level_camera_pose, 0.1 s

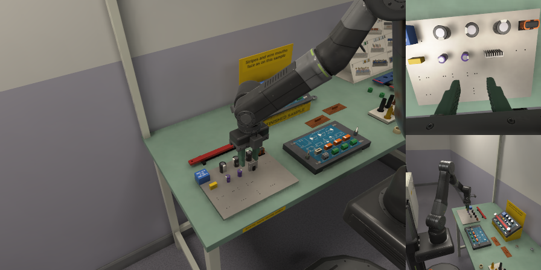R 97 599 634, 1 100 0, 88 -1 47, 40. Base. Camera 693, -5 61 79, 100 8 0
R524650409501600500588499547040 B500500500

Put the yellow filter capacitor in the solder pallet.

R511652406500600500588500547040
